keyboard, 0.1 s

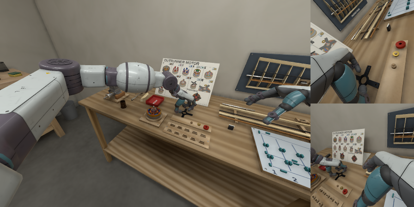R 414 259 367, -66 74 15, 24 1 97, 119, tips 21 -14 152, 30 130 154, 6 130 155. L 188 431 580, 2 100 1, -95 3 -32, 26, tips 24 -26 133, 25 -90 135, 9 -54 93. Base. Head 29 32. Camera 436, 0 54 84, 100 0 0

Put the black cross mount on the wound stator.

L> f3
